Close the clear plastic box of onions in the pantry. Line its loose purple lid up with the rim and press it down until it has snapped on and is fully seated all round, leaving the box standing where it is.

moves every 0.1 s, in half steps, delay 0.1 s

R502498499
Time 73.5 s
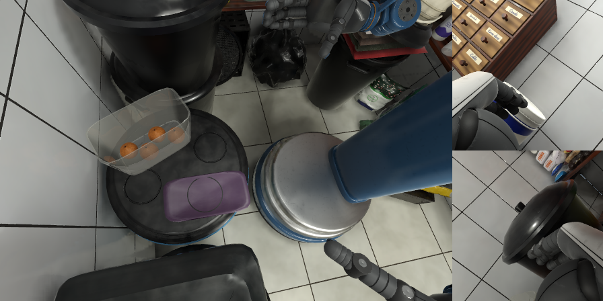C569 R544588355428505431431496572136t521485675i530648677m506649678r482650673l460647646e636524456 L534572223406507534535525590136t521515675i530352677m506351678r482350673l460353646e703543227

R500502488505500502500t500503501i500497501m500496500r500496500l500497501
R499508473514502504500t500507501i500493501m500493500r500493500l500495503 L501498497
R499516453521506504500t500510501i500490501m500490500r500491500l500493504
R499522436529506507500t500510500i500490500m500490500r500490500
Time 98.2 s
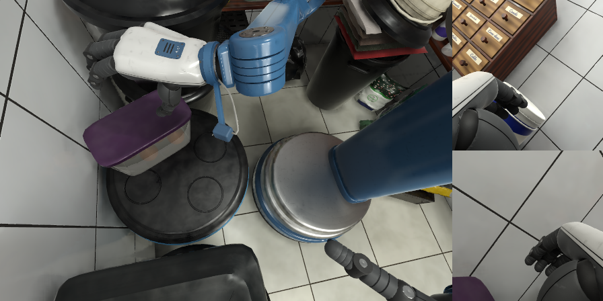C569 R458598312446583510419445517113t522499677i530633679m505633678r482634673l461635652e558600401 L534572222406507534535525590136t521515675i530352677m506351678r482350673l460353646e705587262

R607472495505498520500l499507497e544512521
R607474495505498520500
R602476494506498519500
R593478494505498518500
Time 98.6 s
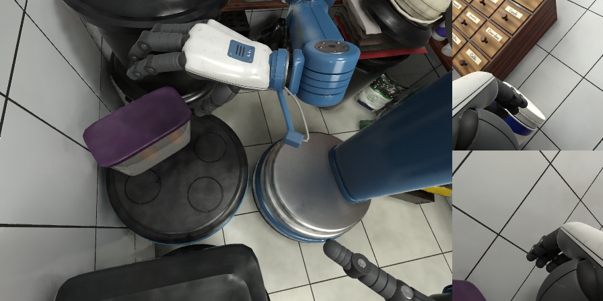C569 R480591311432573511429431513130t521491677i530642678m505642678r482643673l461642649e568602407 L534572222406507534535525590136t521515675i530352677m506351678r482350673l460353646e704588263

R571482497503498514500
R547488499502498508500
R523494501
R509498500
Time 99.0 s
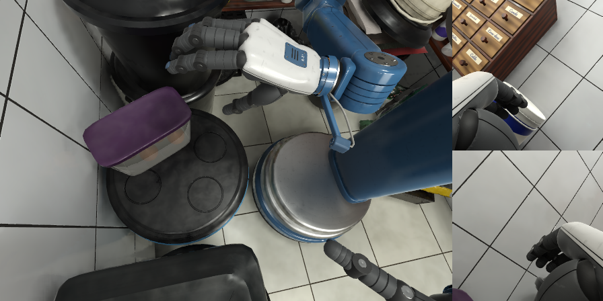C569 R496587310424564511437423510130t521491677i530642678m505642678r482643673l460642649e576604409 L534572222406507534535525590136t521515675i530352677m506351678r482350673l460353646e704588263

R502500499500500500500
hold
hold
hold
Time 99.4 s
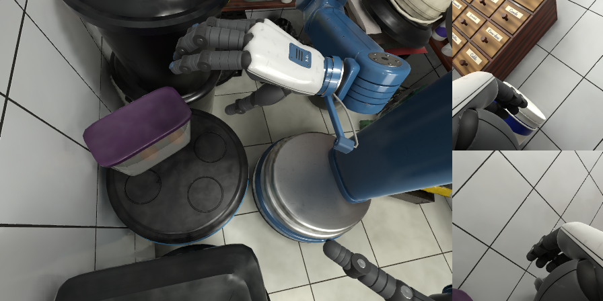C569 R496587310424564511437423510130t521491677i530642678m505642678r482643673l460642649e576604408 L534572222406507534535525590136t521515675i530352677m506351678r482350673l460353646e704588263

hold
R503500501
R502500503
hold
R503498501
hold
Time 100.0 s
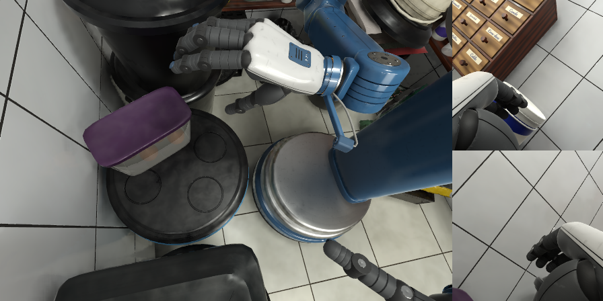C569 R496587310424564511437423510130t521491677i530642678m505642678r482643673l460642649e576604409 L534572222406507534535525590136t521515675i530352677m506351678r482350673l460353646e704588263

hold
hold
hold
hold
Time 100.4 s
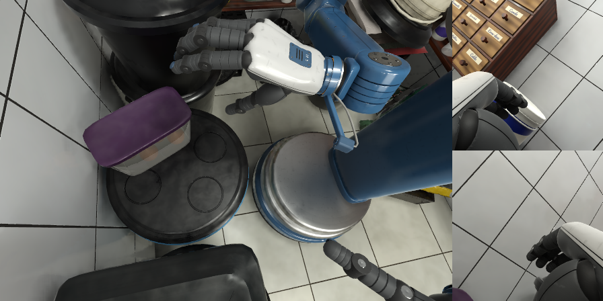C569 R496587310424564511437423510130t521491677i530642678m505642678r482643673l460642649e576604409 L534572222406507534535525590136t521515675i530352677m506351678r482350673l460353646e704588263

hold
hold
hold
hold
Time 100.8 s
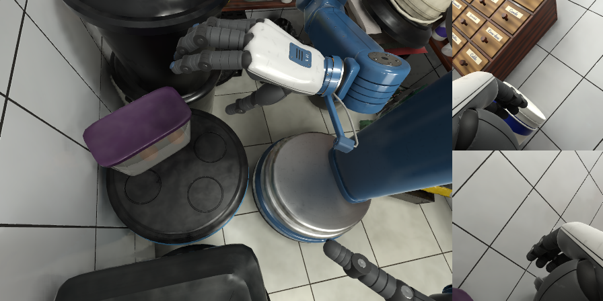C569 R496587310424564511437423510130t521491677i530642678m505642678r482643673l460642649e576604409 L534572222406507534535525590136t521515675i530352677m506351678r482350673l460353646e704588263

done
